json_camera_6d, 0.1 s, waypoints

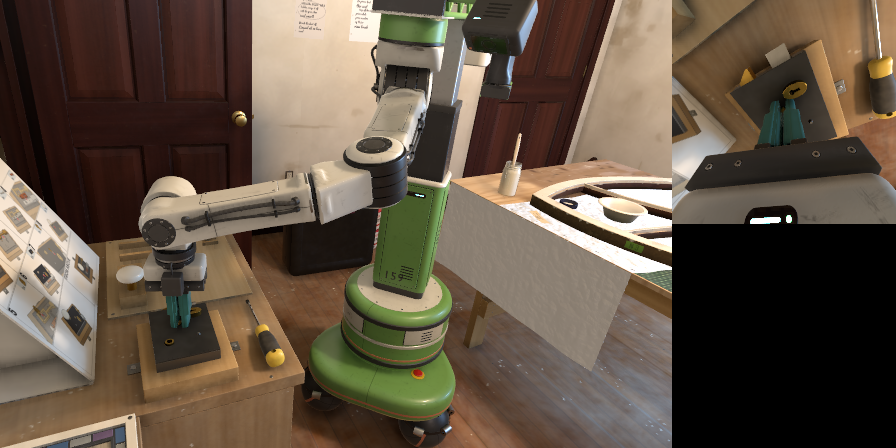R -280 169 828, -8 90 44, 99 1 15, 8. Base. Camera 592, 8 -90 -43
{"arm": {"position": [-0.280, 0.169, 0.828], "rotation": [-0.129, -0.443, 0.887, 0.989, 0.013, 0.150], "gripper": 0.008}, "base": [0.000, 0.000, 0.000]}

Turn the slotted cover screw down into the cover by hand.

{"arm": {"position": [-0.281, 0.169, 0.826], "rotation": [0.391, -0.368, 0.843, 0.916, 0.242, -0.319], "gripper": 0.000}, "base": [0.000, 0.000, 0.001]}
